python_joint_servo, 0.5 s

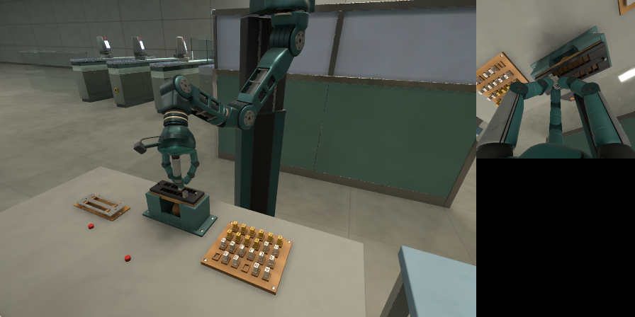R joints 64 40 83 30 -94 140, 362 -453 149, 0 0 -100, -97 24 0, 9, tips 0 -13 152, 11 7 153, -11 6 152. Torso joints 723. Base. Camera 938 -493 486, -85 30 -43, 33 94 2
arm.servo_j([1.114, 0.698, 1.440, 0.515, -1.637, 2.436])
arm.gripper.move(0.009)
arm.move_thumb(0.000, -0.013, 0.152)
arm.move_index(0.011, 0.007, 0.153)
arm.move_middle(-0.011, 0.006, 0.152)
torso.move(0.723)
base.move(0.000, 0.000, 0.000)

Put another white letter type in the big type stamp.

arm.servo_j([1.115, 0.681, 1.417, 0.515, -1.602, 2.415])
arm.gripper.move(0.000)
arm.move_thumb(0.000, -0.010, 0.151)
arm.move_index(0.006, 0.004, 0.151)
arm.move_middle(-0.006, 0.003, 0.150)
